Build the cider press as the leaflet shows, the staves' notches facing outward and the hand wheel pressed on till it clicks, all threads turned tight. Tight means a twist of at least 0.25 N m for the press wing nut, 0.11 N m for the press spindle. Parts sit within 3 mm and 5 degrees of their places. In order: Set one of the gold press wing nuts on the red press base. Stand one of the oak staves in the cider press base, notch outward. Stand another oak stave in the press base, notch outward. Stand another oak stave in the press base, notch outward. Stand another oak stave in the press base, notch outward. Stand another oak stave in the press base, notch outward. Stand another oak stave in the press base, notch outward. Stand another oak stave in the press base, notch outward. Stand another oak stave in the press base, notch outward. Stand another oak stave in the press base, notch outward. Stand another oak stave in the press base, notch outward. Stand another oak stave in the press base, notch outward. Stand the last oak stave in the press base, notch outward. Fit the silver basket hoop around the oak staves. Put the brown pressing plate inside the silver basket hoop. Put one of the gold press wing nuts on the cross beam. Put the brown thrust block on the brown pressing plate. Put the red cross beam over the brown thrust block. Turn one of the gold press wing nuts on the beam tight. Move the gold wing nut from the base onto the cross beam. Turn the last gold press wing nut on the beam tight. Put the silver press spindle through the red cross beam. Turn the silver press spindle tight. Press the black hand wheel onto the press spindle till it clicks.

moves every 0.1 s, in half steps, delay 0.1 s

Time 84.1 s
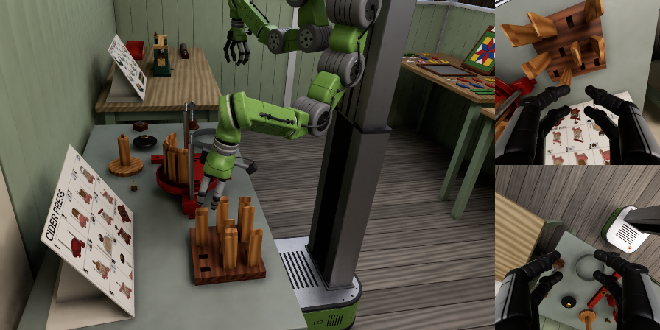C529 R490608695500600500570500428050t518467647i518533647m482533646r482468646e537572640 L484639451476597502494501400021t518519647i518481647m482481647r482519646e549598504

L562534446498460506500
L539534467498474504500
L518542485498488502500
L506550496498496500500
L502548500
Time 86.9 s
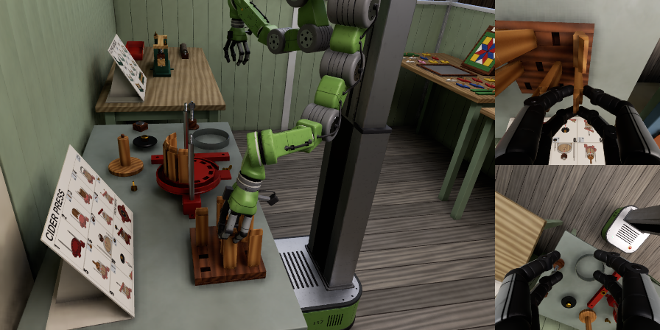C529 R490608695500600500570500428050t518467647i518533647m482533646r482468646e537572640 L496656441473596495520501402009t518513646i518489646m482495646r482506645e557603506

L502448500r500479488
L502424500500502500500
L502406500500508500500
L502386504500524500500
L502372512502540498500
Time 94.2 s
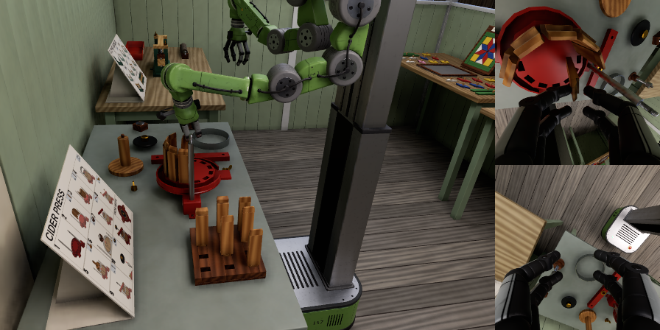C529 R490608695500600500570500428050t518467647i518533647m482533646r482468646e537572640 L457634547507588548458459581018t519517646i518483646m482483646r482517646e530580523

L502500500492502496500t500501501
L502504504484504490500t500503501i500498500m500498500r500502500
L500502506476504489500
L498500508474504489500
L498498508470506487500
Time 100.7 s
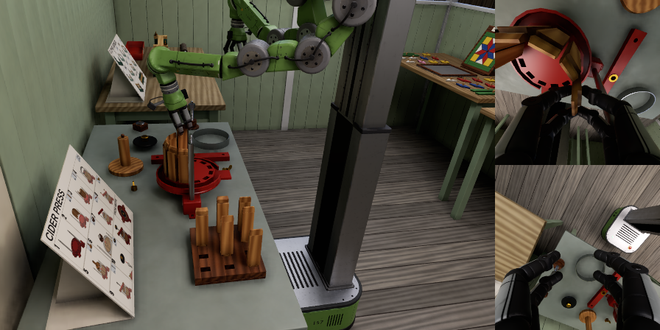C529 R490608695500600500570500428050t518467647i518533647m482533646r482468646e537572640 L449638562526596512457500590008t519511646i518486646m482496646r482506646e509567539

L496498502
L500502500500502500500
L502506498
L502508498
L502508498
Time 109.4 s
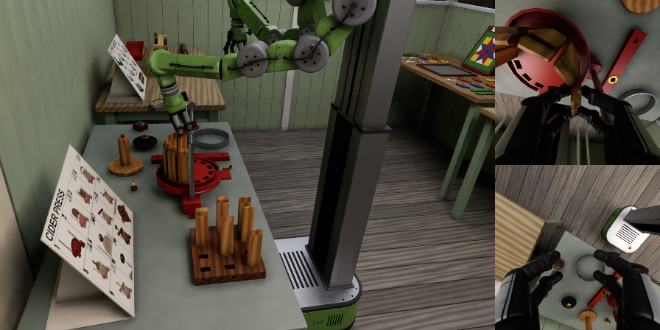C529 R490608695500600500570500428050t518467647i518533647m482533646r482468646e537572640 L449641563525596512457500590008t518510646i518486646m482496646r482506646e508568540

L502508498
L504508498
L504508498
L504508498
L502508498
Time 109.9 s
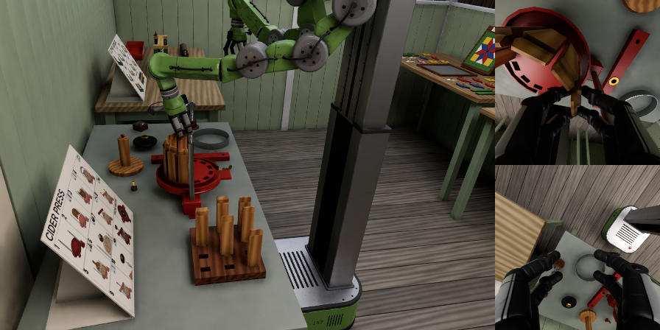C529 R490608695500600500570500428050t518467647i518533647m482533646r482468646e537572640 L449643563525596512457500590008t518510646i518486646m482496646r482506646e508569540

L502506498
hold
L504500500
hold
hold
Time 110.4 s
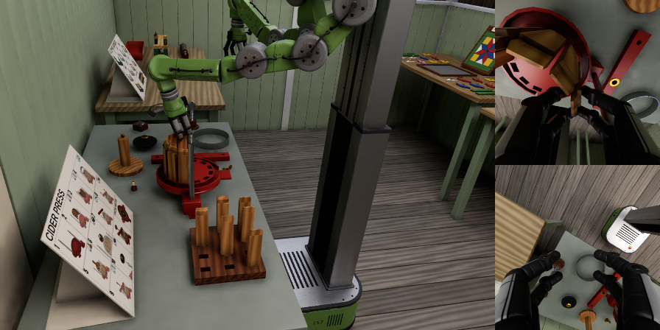C529 R490608695500600500570500428050t518467647i518533647m482533646r482468646e537572640 L449644563525596512457500590008t518510646i518486646m482496646r482506646e507569540

Lt500492497i500512496m500512494r500488495
L504498498t501500500i500501500m500501500r500499500
Lt500501500i500499500m500499500r500501500
L504496498t500501500i500499500m500499500r500501500
Lt500502499i500498499m500499499r500502499
L502490498t500502499i500498499m500498499r500502499
L502468498t500506500i500495500m500491500r500508500
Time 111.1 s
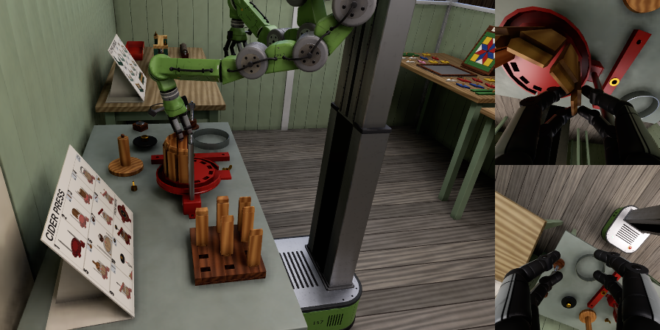C529 R490608695500600500570500428050t518467647i518533647m482533646r482468646e537572640 L449644563525596512457500590013t519513646i518484646m482494647r482509646e508569540

L504444498t500504501i500497501m500490501r500507501
L506438496500498500500t500504501i500496501m500490501r500508501
L510446490500494500500i500499500
L527456467498474502500i500501500
L548464441496450504500
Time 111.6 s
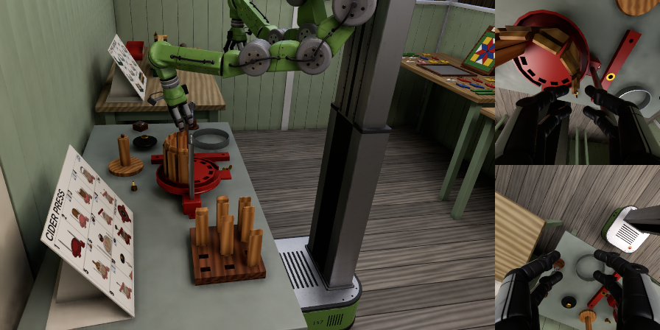C529 R490608695500600500570500428050t518467647i518533647m482533646r482468646e537572640 L450632562523596513453500588024t519519646i518479646m482482647r482518647e513567537

L570472416494428504500
L583476401494416504500
L591482393492408502500
L593488389492404500500
L589494383492400498500
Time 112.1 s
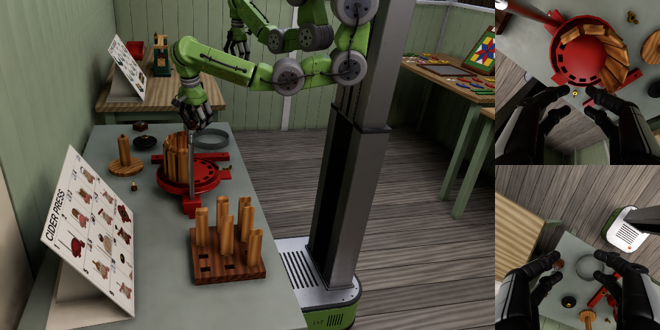C529 R490608695500600500570500428050t518467647i518533647m482533646r482468646e537572640 L465625542508598519411499546022t519519646i518481646m482482647r482519647e536578528

L582502379492398498500
L570510374490398496500
L562516368492398494500
L548522364492402492500
L538528361492402492500
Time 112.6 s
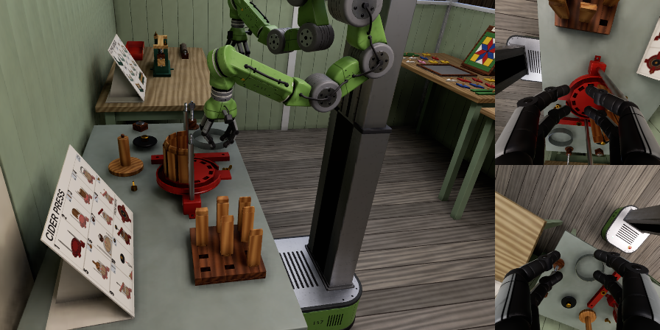C529 R490608695500600500570500428050t518467647i518533647m482533646r482468646e536572640 L484626511494599513408499460022t519519646i518481646m482482647r482519647e559586523

L528532357492402492500
L520534357494404492500
L512538360496408490500
L506540362496410490500
L502540374496418490500
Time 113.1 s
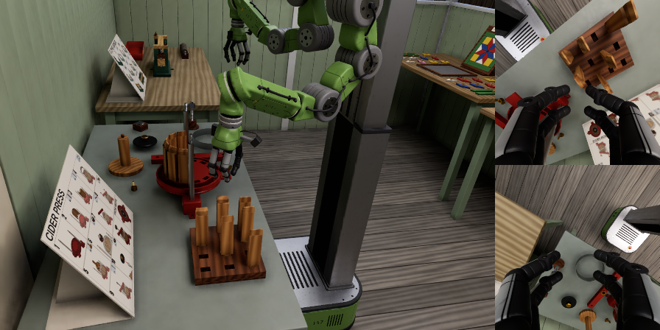C529 R490608695500600500570500428050t518467647i518533647m482533646r482468646e537572640 L490634476494600504468501405022t519519646i518481646m482482647r482519647e556591515

L501538394496430490500
L502534428498452494500
L503530462498476498500
L502520486498492500500
hold
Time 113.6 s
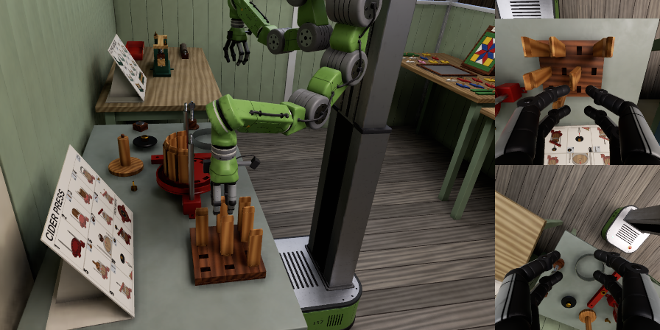C529 R490608695500600500570500428050t518467647i518533647m482533646r482468646e537572640 L490643453500600501519501402022t519519646i518481646m482482647r482519647e547592504

L502500500498498500500
hold
hold
hold
hold
L502498502
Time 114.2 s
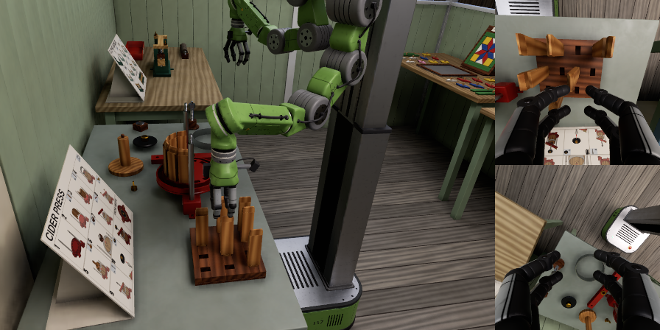C529 R490608695500600500570500428050t518467647i518533647m482533646r482468646e537572640 L490645452500600500521500402022t519519646i518481646m482482647r482519647e547592504

hold
hold
hold
L500518508
L498536516
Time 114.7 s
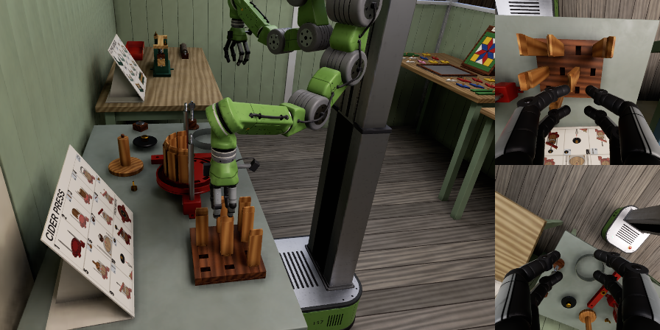C529 R490608695500600500570500428050t518467647i518533647m482533646r482468646e537572640 L490646453500600500521500402022t519519646i518481646m482482647r482519647e547593504

L500544514
L500536506
L504524496
L504512488
L506502484
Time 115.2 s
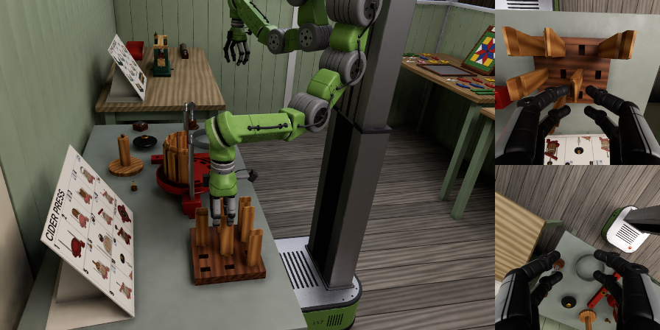C529 R490608695500600500570500428050t518467647i518533647m482533646r482468646e537572640 L490654454500600500521500402022t519519646i518481646m482482647r482519647e548595505

L506498484
L504496492
hold
hold
L502498502
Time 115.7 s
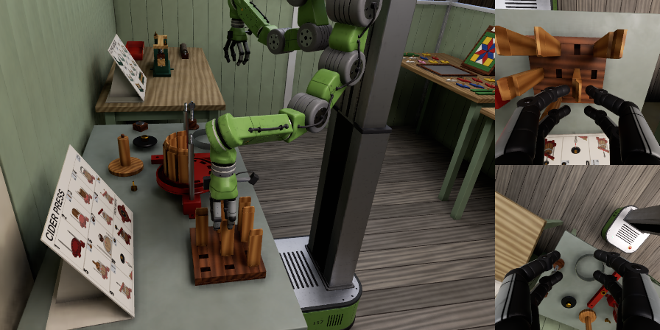C529 R490608695500600500570500428050t518467647i518533647m482533646r482468646e537572640 L491654452500600500520500402022t519519646i518481646m482482647r482519647e547595504

hold
hold
L502498500
hold
hold
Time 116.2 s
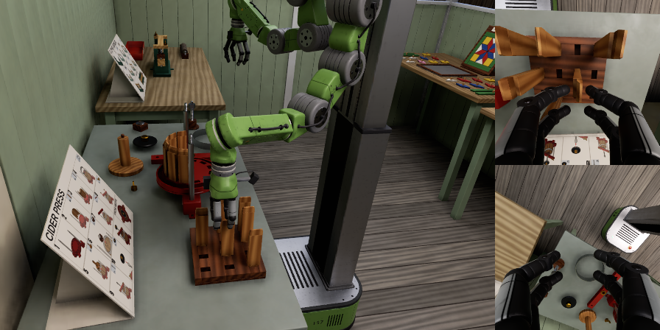C529 R490608695500600500570500428050t518467647i518533647m482533646r482468646e537572640 L491653452500600500520500402022t519519646i518481646m482482647r482519647e547595504

L502482500
L502458500
L500454502
L500472506
L500506506
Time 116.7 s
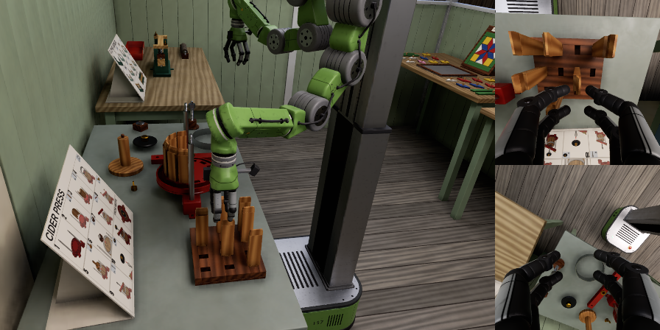C529 R490608695500600500570500428050t518467647i518533647m482533646r482468646e537572640 L490647452500600500521500402022t519519646i518481646m482482647r482519647e547593504

L502540502
L502556500
L502552498
L502534500
L504516500
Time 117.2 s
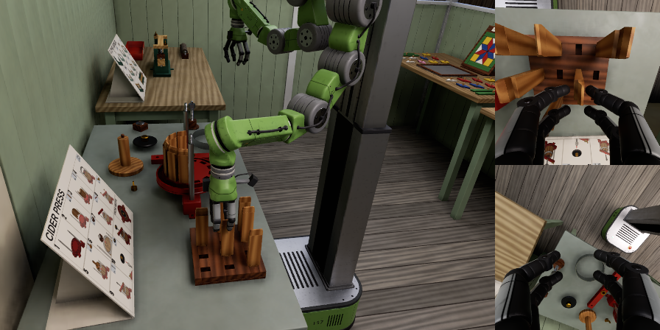C529 R490608695500600500570500428050t518467647i518533647m482533646r482468646e537572640 L490657453500600501520500402022t519519646i518481646m482482647r482519647e547595504

hold
hold
hold
hold
Lt500497500i500503500m500504500r500496500
Lt500495500i500505500m500506500r500494500
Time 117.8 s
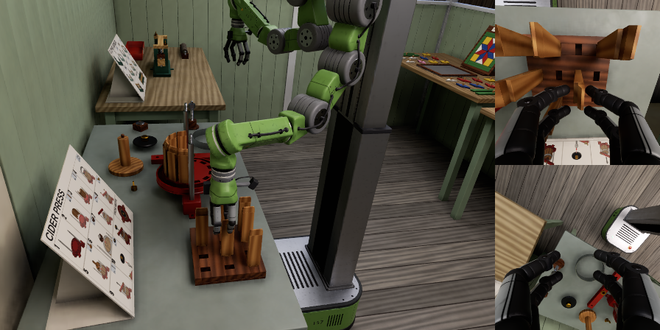C529 R490608695500600500570500428050t518467647i518533647m482533646r482468646e537572640 L491658453500600500521500402022t519519646i518481646m482482647r482519647e548596504

Lm500506500
Lt500495500i500505500m500506499r500494499
Lt500495500i500505500m500506499r500494499
Lt500498500i500502500m500506500r500495500
Lt500501500i500500499r500496500
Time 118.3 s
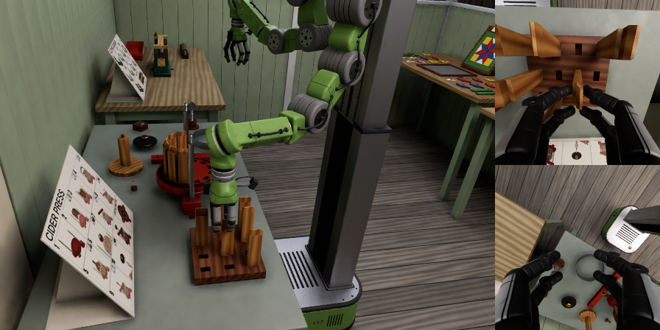C529 R490608695500600500570500428050t518467647i518533647m482533646r482468646e537572640 L491658453500600500520500402011t519513647i518486647m482490646r482510646e548596504

Li500500499m500505500r500496500
Lt500498499i500503499m500502499r500499499
Lt500490497i500513496m500510495r500490496
Lt500484493i500521491m500518489r500482490
Lt500482491i500526487m500523486r500477487
L502492500m500522487
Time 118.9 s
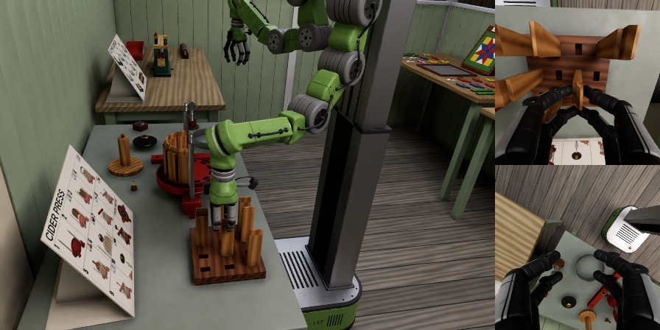C529 R490608695500600500570500428050t518467647i518533647m482533646r482468646e537572640 L491658453500600500520500402009t519512647i518487646m482495646r482506646e548596504

L500472500t500483492
L500448502500504500500
L502428510500518500500
L503414520500536500500
L503402538500564500500
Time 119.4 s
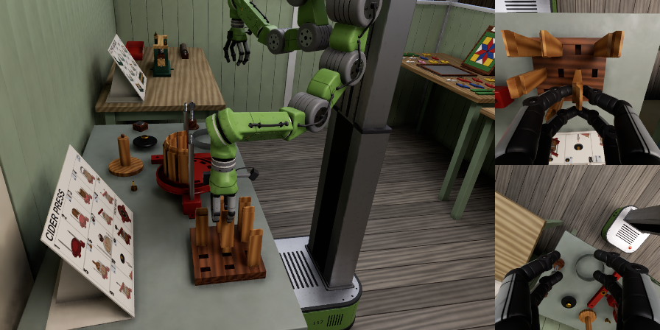C529 R490608695500600500570500428050t518467647i518533647m482533646r482468646e537572640 L490649453500600500516500401008t519511646i518487646m482496645r482506645e548594505

L504394556500588498500
L502398572500600498500
L500408582502602498500
L497424590502604498500
L495444598502604498500
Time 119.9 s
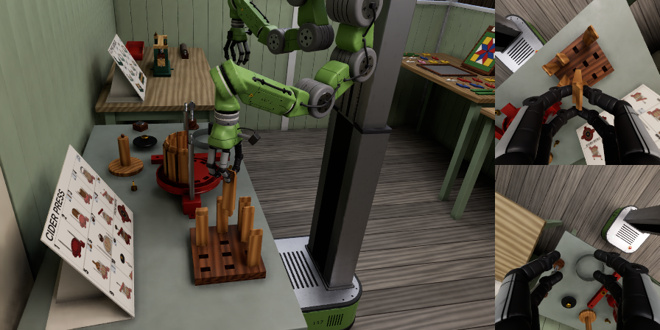C529 R490608695500600500570500428050t518467647i518533647m482533646r482468646e537572640 L491624468499600499447499415008t519511646i518487646m482496645r482506645e551585511

L493470604502604498500
L489492610502602498500
L483512613502602498500e521484533
L477528613502602498500
L469544611502602500500
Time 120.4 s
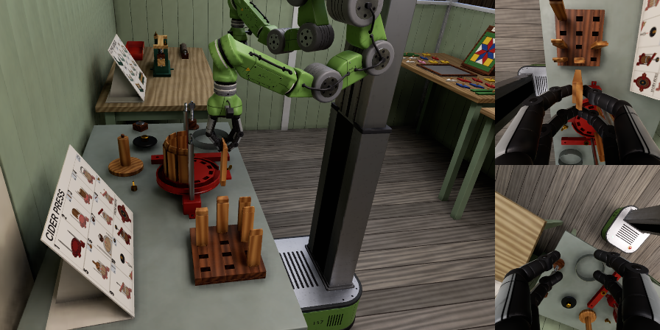C529 R490608695500600500570500428050t518467647i518533647m482533646r482468646e537572640 L488618494500600499401500490008t519511646i518487646m482496645r482506645e557577521

L463554607502602500500
L457558597502596502500
L455558585502588502500
L458552567502576502500
L464542551502562502500
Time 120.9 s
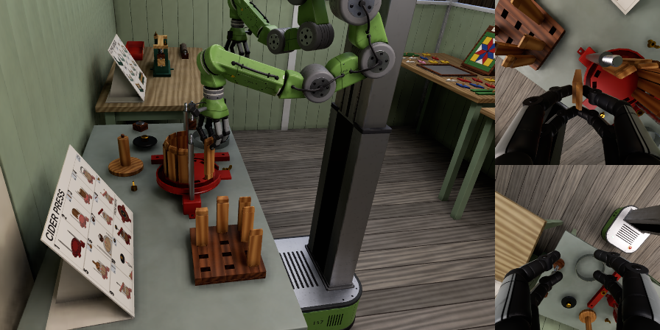C529 R490608695500600500570500428050t518467647i518533647m482533646r482468646e537572640 L478631520501600499427501568008t519511646i518487646m482496645r482506645e553580525

L471532535502544502500
L481520521502528502500
L492508508502514502500
hold
L502500498
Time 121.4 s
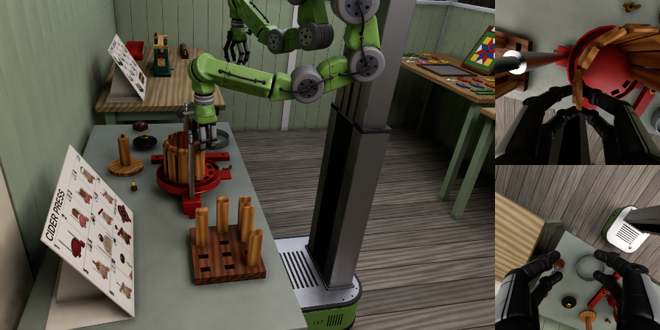C529 R490608695500600500570500428050t518467647i518533647m482533646r482468646e537572640 L471638529501600500455501589008t519511646i518487646m482496645r482506645e547581527

hold
L502500498500500502500
L502498500
hold
hold
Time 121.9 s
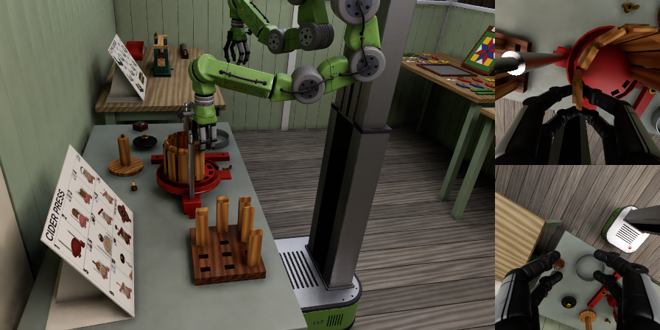C529 R490608695500600500570500428050t518467647i518533647m482533646r482468646e537572640 L471638529500600500456500590008t519511646i518487646m482496645r482506645e548581527

hold
L500498498
L498500496
L496500494
L494500494
L494500496
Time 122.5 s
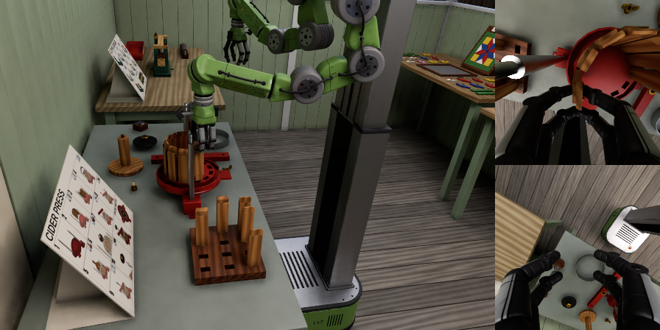C529 R490608695500600500570500428050t518467647i518533647m482533646r482468646e537572640 L470639528500600500456500590008t519511646i518487646m482496645r482506645e547581527

L494500496
L498502496t500484493i500526487
L500504498
L502506498
L502506498
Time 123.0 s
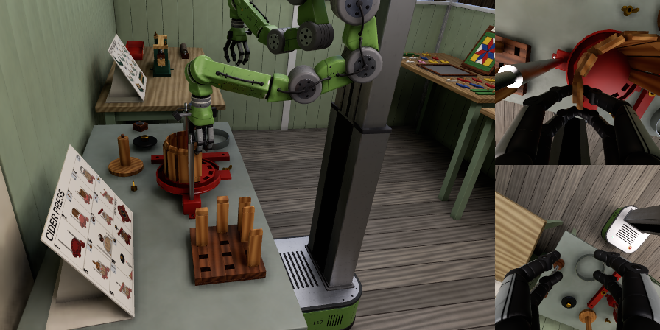C529 R490608695500600500570500428050t518467647i518533647m482533646r482468646e537572640 L468640528500600500456500590008t519512647i518488646m482496645r482506645e545581527

L502508498
L502510500
L502510500
L502510500
L502508498
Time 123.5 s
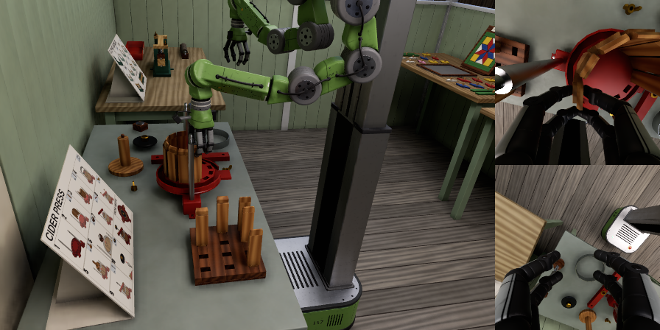C529 R490608695500600500570500428050t518467647i518533647m482533646r482468646e537572640 L468642528500600500456500590008t519512647i518488646m482496645r482506645e545582527

L504510498
L504510498
L504510498
L502506498
hold
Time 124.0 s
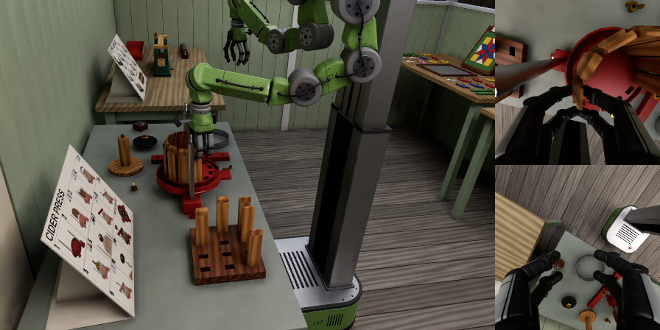C529 R490608695500600500570500428050t518467647i518533647m482533646r482468646e537572640 L468645528500600500456500590008t519512647i518488646m482496645r482506645e546583527

hold
Lt500488495i500518492m500516492r500485492
L502498500t500497499i500506498m500505498r500495498
Lt500501500i500499500m500499500r500501500
L502496498t500501500i500499500m500499500r500501500
Lt500501500i500498500m500498500r500501500
L502492498t500502500i500498500m500498500r500502500
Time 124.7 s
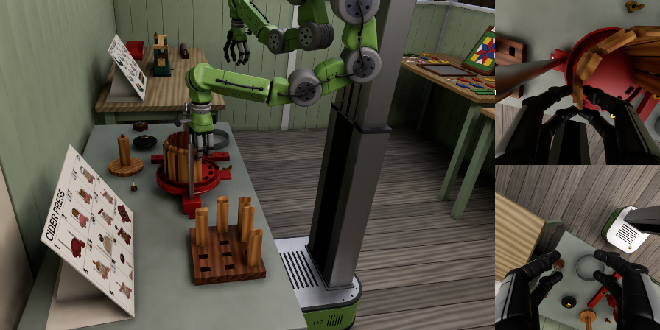C529 R490608695500600500570500428050t518467647i518533647m482533646r482468646e537572640 L468645528500600500456500590013t519514647i518485647m482493646r482508646e546583527

L502468500t500506499i500494499m500492500r500508500
L502444498m500490500r500509500
L504436498t500503500i500497500m500491501r500508501
L510446494i500500501m500494501r500505501
L529470475500502498500
